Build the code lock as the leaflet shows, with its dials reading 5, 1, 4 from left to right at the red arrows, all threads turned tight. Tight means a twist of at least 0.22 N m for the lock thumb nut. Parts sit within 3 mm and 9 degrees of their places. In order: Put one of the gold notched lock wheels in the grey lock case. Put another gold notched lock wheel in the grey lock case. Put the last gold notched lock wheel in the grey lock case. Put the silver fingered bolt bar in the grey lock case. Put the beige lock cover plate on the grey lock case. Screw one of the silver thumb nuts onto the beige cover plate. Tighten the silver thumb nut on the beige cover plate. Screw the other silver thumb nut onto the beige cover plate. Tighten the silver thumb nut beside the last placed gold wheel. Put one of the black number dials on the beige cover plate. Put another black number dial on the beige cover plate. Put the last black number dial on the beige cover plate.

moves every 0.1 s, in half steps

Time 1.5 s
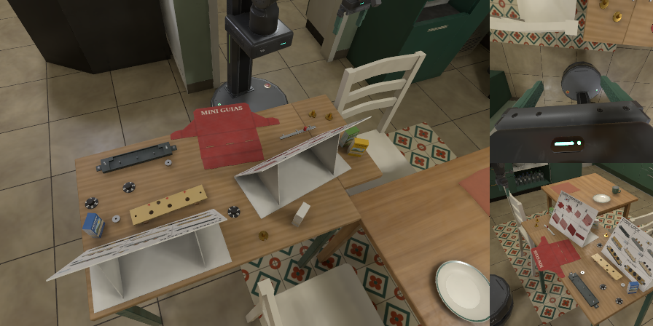C557 R605675524500600500414500449110e550579589

R498498500
R498494500
R498480500e500482500
R498464502e500464500
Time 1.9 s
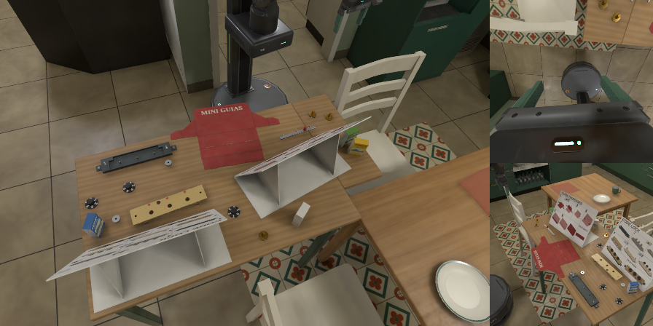C557 R605673524500600500414500449110e550578589

R498450502e498454500
R498446502e496456503
R500452500e498458500
R500458500e502460500
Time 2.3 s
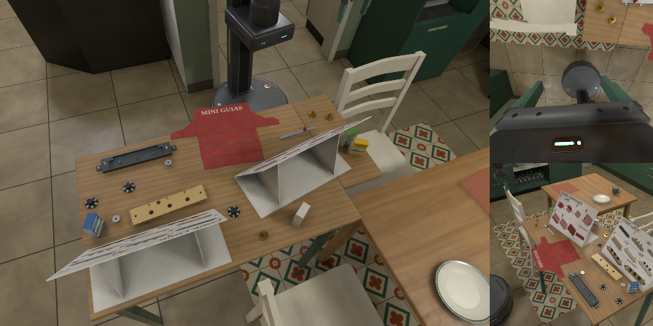C557 R605661524500600500414500449110e549568590

R498464500e502460498
R498476500e504464497
hold
hold
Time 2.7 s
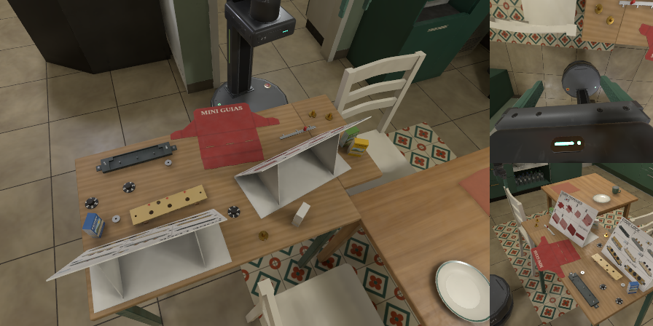C557 R605657524500600500414500449110e550561589

hold
hold
hold
R498498502 B501499500
B504495499
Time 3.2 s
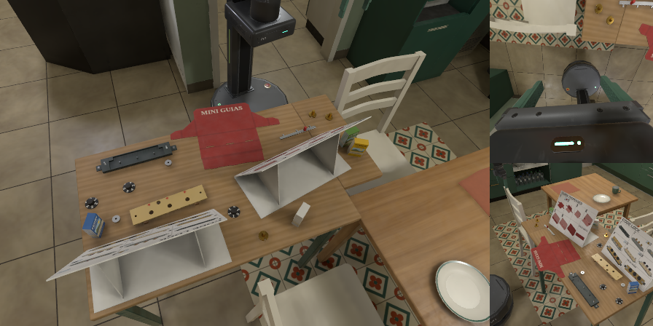C557 R605657524500600500414500449110e550561589

B509489497
B515482495
B521476494
B526470493
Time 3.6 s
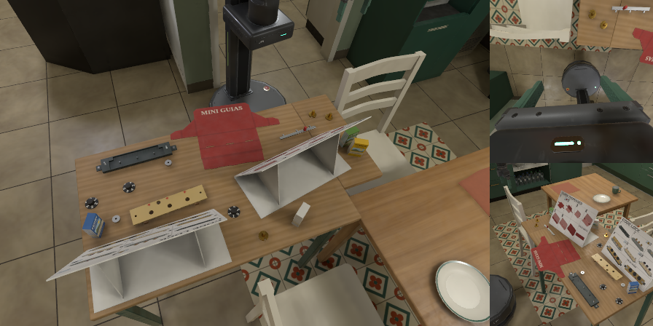C557 R601657515500600500413500450110e547561580

B530465492
B533460491
B537456489
B540453488
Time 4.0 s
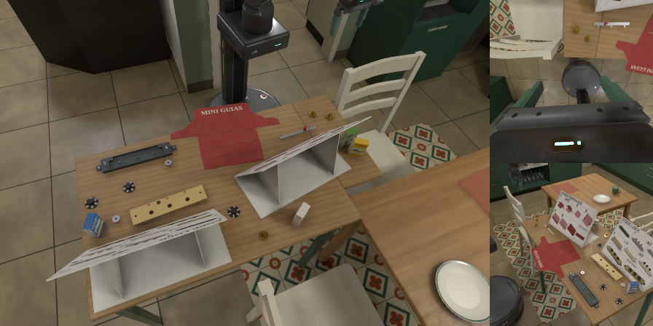C557 R592657496500600500412500452110e538561559

B542450488
B544447488
B546445487
B546445486
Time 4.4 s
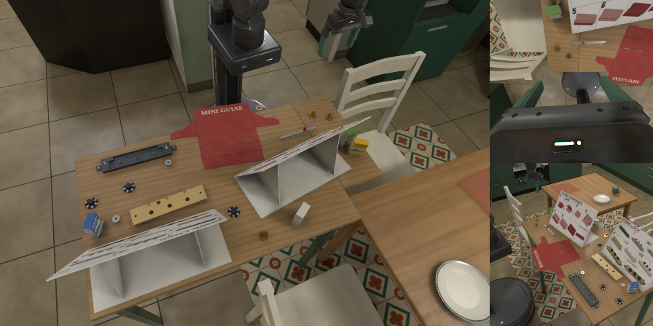C557 R576657462500600500410500456110e526561531

B546445486
B545445487
B544447488
B542450488
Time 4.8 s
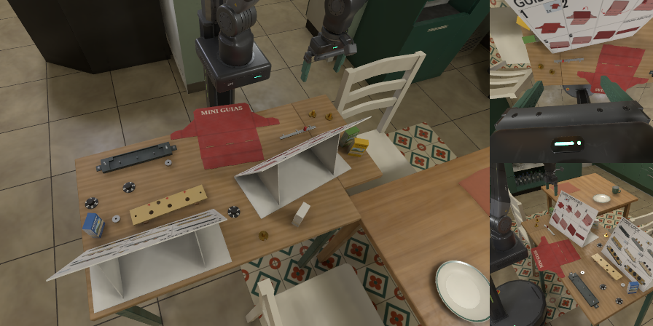C557 R559657431500600500409500459110e512561502

B540453488
B537456489
B533460491
B529465492
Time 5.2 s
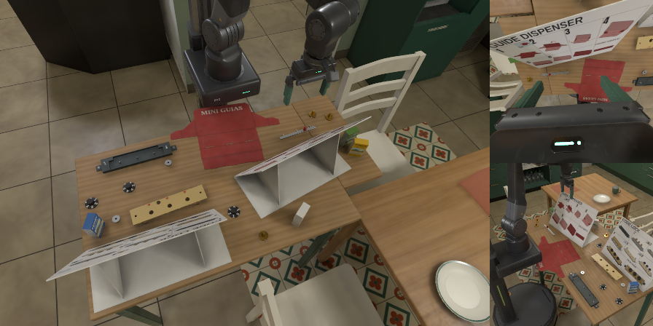C557 R546657409500600500407500462110e500561479

B525471493
B520477494
B515483496
B509489497
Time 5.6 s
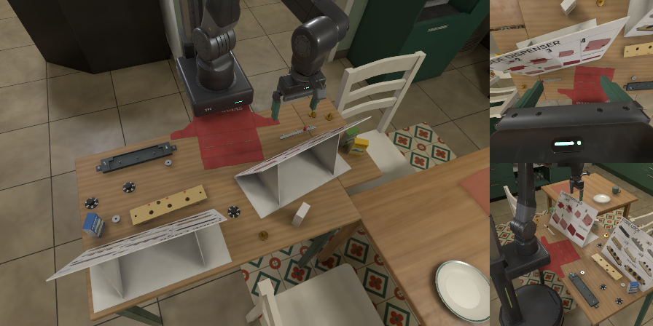C557 R536657393500600500407500464110e493561466

B504495499
hold
hold
hold
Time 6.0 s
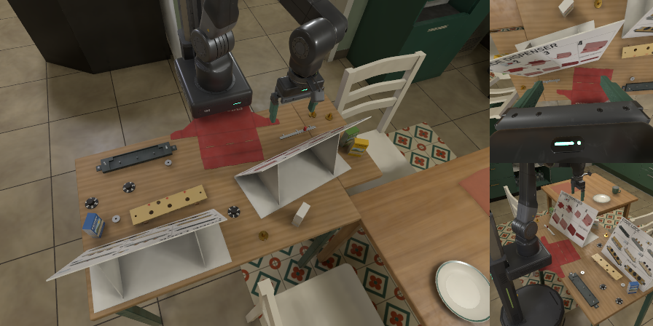C557 R535657392500600500407500464110e492561465

hold
hold
hold
R508510513500502500460
R519522525500506500460
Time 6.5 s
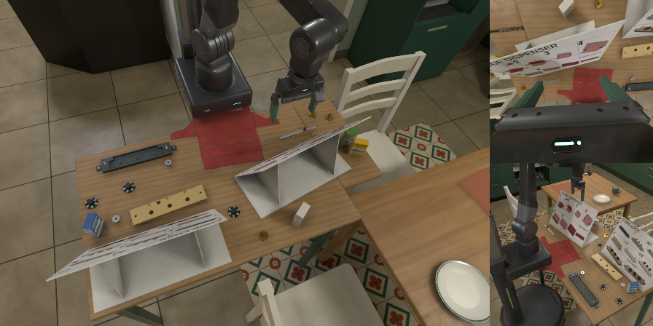C557 R536658393500600500406500465110e492561465

R532538541500510500460
R542550553500514500460
R550560564500516500460
R553564568500518500460
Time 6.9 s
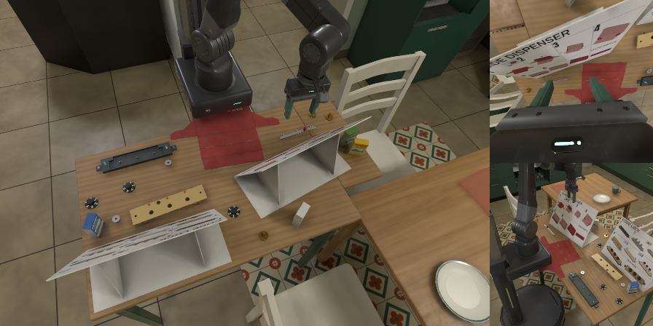C557 R545668403499600500403499474060e497562466

R555566569500518498466
R555566569500518498500
R555566569500518498500
R555566567500518498500
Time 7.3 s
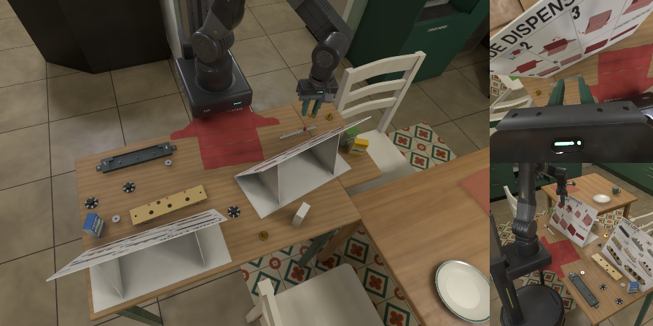C557 R556681416499600500401499486026e506564467

R553566568502518500500
R555566567502516500500
R555566567500516498500
R553566568500518498500
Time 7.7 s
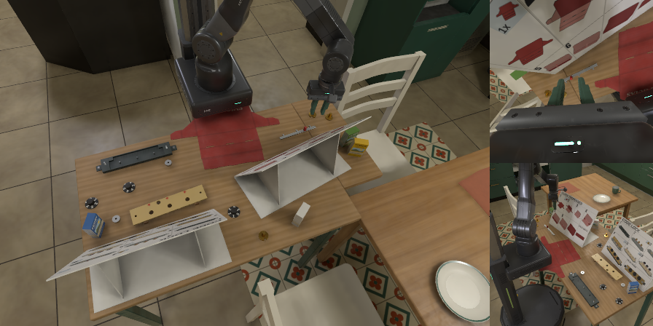C557 R569697432499600500400499500026e520570468

R553564570502518498500
R555564567502518498500
R555566567500518500500
R555566567500518500500
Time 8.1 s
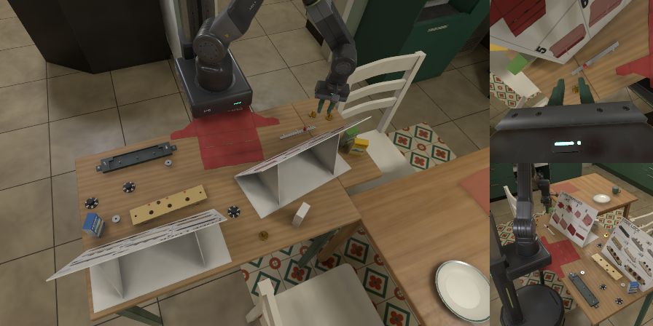C557 R581712447499600500401499514026e535578473

R555564567502518498500
R552564566502516498500
R550560562500516498500
R545554557500514498500
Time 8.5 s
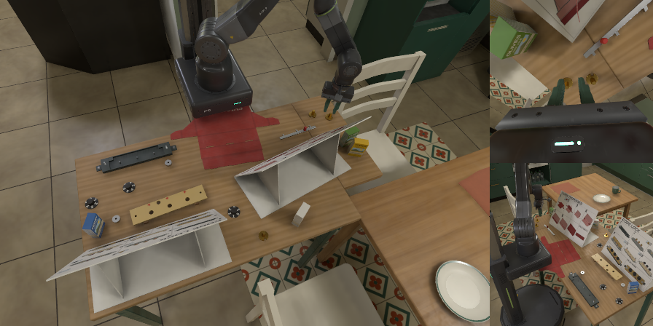C557 R593726461499600500403499526026e549588480

R532538543502510498500
R519524527502508500500
R510510510
R503504504
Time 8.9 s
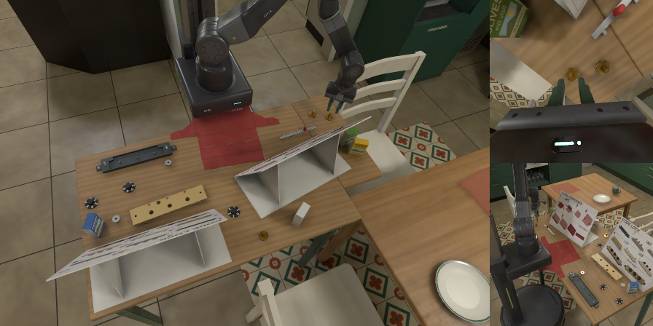C557 R599732467499600500405499532026e554594484

R498500500
hold
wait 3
R496496499
hold
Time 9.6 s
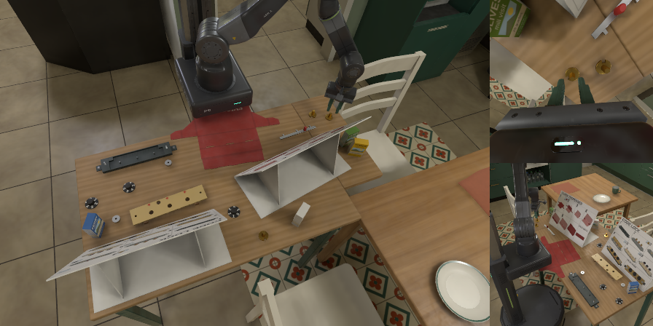C557 R598732467500600500405499532026e554594484

R498498500
hold
hold
R498510500
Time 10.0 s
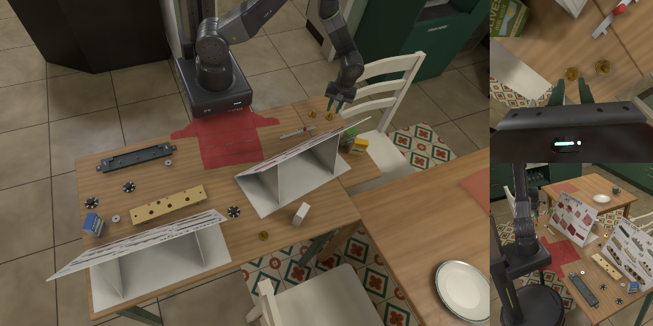C557 R598732467500600500405499532026e554594484

R496522501
R496530503
R498532502
R498528500
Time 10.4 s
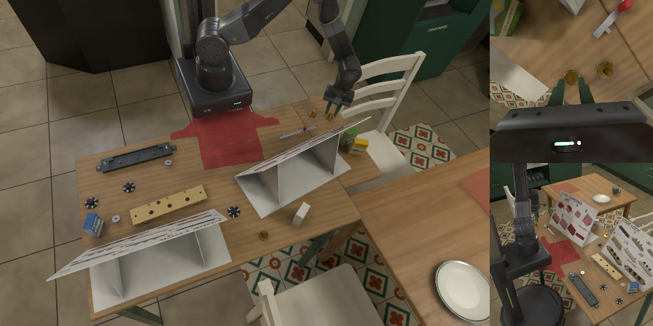C557 R598738468499600500405499532026e557598484

R498520500
hold
hold
R498498500500500500474
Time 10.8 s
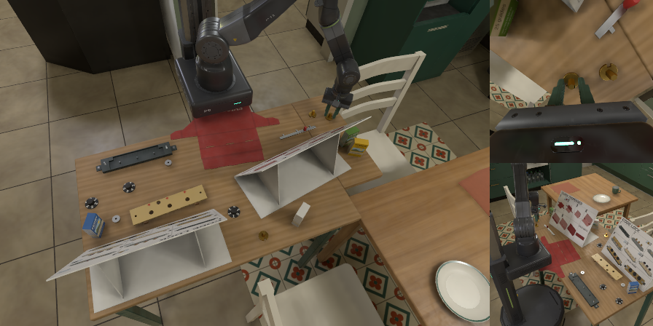C557 R598741468500600500405499532026e559600484

hold
R498500500
hold
hold
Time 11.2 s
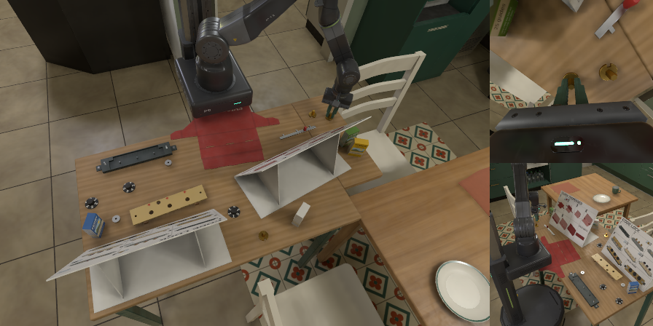C557 R598741468499600500405499532012e559600484

hold
R498498500
R498488500
R498476500
R498462498
R498456498
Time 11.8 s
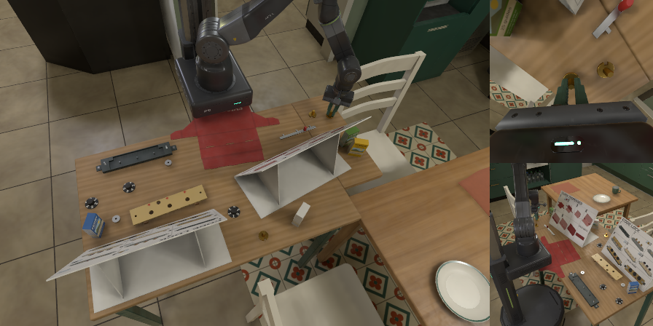C557 R598738468499600500405499532011e556596484

R498462500
R498474500
R498486500
hold
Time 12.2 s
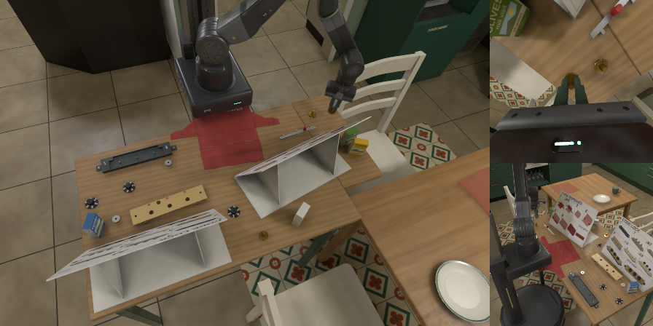C557 R598731468499600500405499532011e553593484

hold
hold
R483496495500496498500
R463490488498490498500
R437484479498484498500
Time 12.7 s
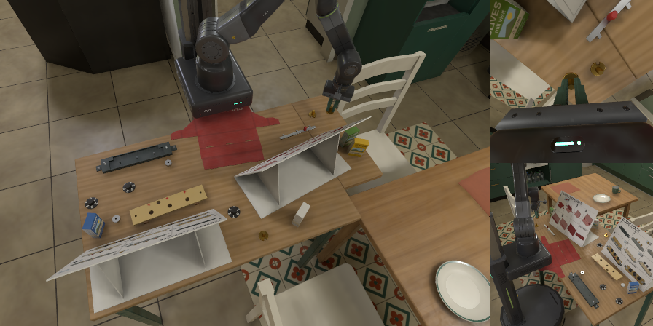C557 R594730467500600500404500529011e551591484

R416482474500478500500
R401484469500474500500
R395486468500472500500
R392488466500470502500
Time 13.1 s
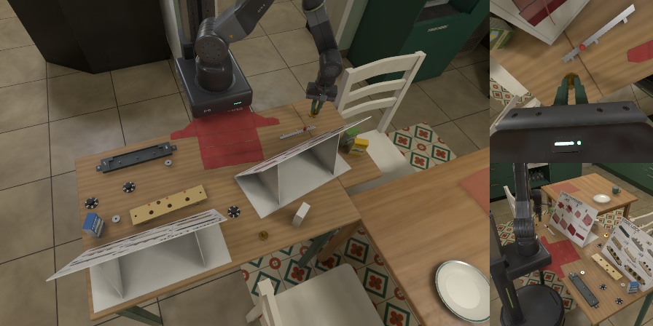C557 R575727461501600500401501511011e543583480

R392488466500470502500
R392488466500472500500
R394488466498472500500
R403488456498468502500
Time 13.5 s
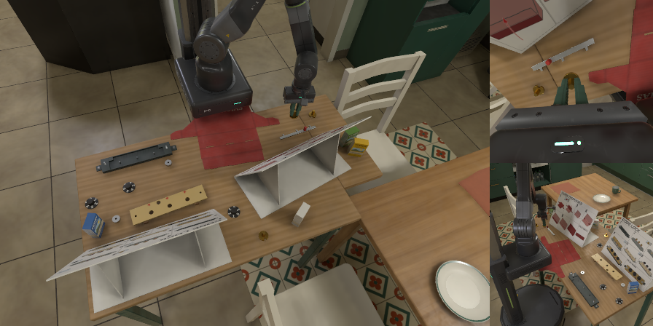C557 R552724453501600500401501489011e534577474

R413488442500466502500
R423488424500468500500
R430488413498468500500
R430488413498470500500
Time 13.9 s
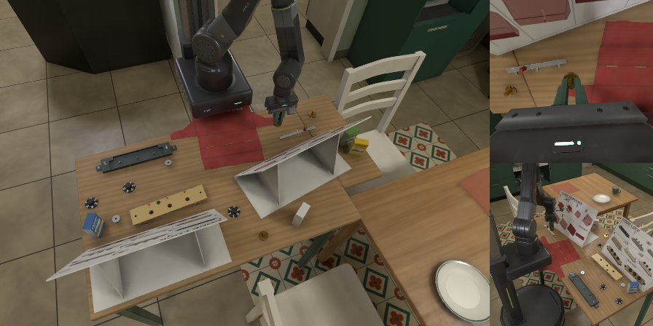C557 R535722439501600500406501465011e525574461

R426490416498472502500
R419494421498474502500
R414496428498476500500
R407498435498478500500
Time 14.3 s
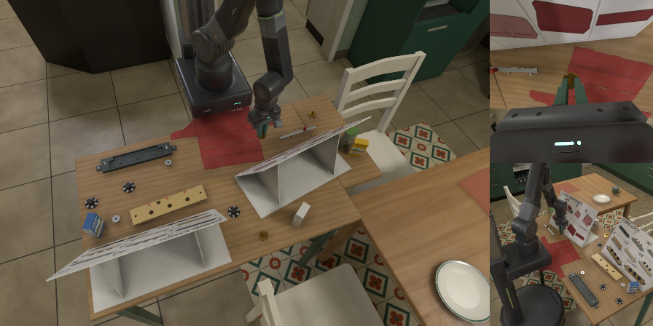C557 R518721422501600500415501447011e514573448

R402502442498480502500
R400504451498480502500
R397504457498480502500
R392504466500480500500
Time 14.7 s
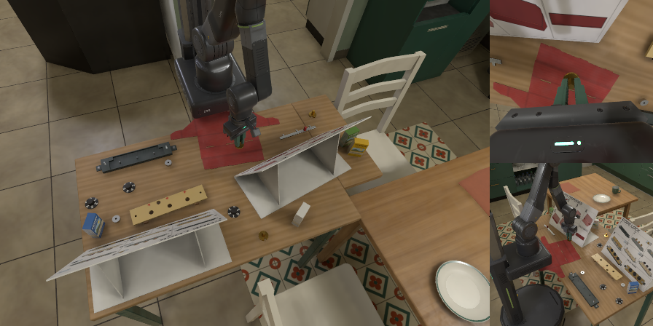C557 R497721412500600500424500435011e501574437

R390506475500480500500
R389506483498478502500
R389504491498478502500
R389504502498478502500
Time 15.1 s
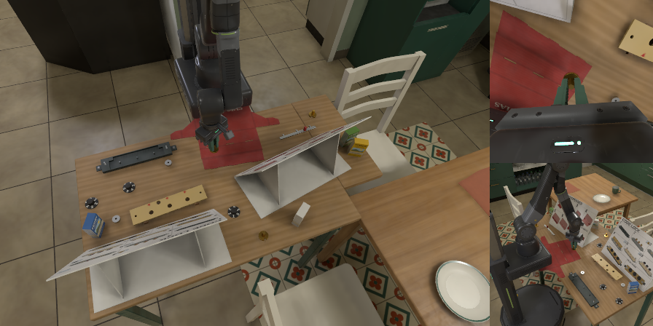C557 R474722408501600500436500423011e485574429

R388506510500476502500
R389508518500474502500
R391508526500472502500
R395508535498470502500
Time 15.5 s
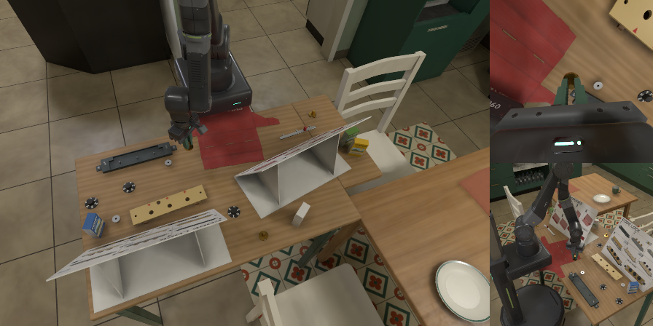C557 R450724412501600500452500412011e467576426

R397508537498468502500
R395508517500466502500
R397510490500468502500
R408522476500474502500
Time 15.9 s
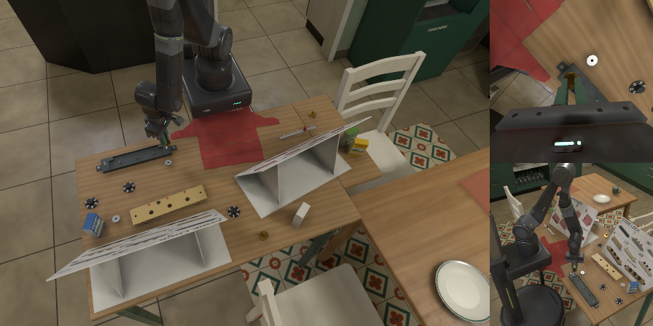C557 R431726416501600500472500404011e450578427

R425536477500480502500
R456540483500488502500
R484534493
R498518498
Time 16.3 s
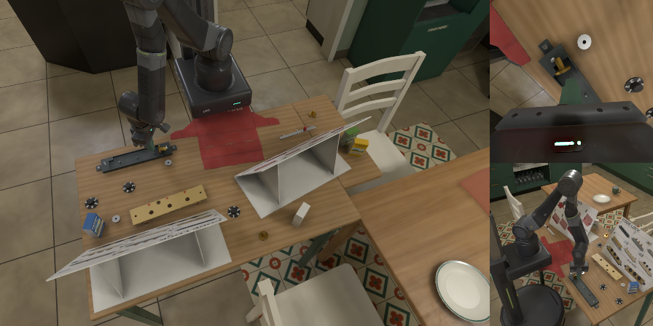C557 R417734412501600500484500401000e440586421

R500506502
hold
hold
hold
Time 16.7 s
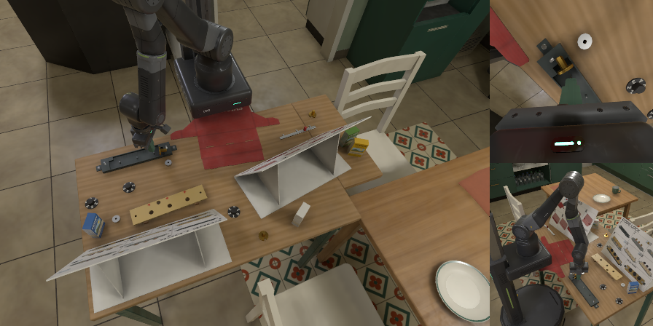C557 R417735412500600500484500401000e440587420

R500488500500514500540
R500478502500530500540
R504478501500548500540
R507484503500566500540
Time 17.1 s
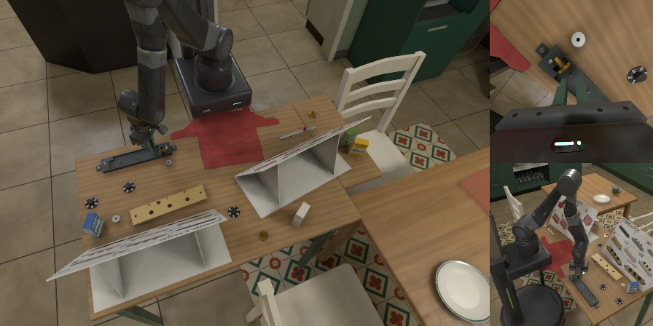C557 R417732412500600500469500405015e441584423

R507488503500578500523
R507490503500584500500
R508494501500588500500
R509496503500588500500
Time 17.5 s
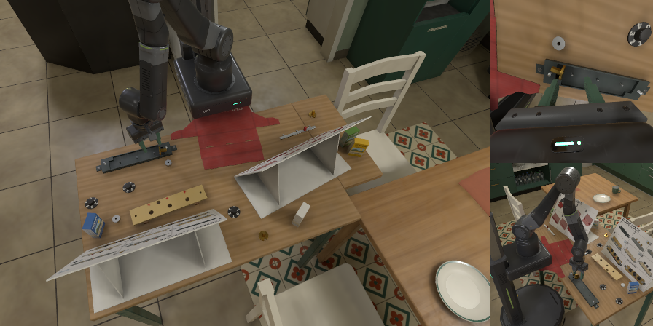C557 R419730413500600500422500438049e443582424

R509496503500588500500
R509498503500586500500
R509498503500586500500
R509498503500588500500
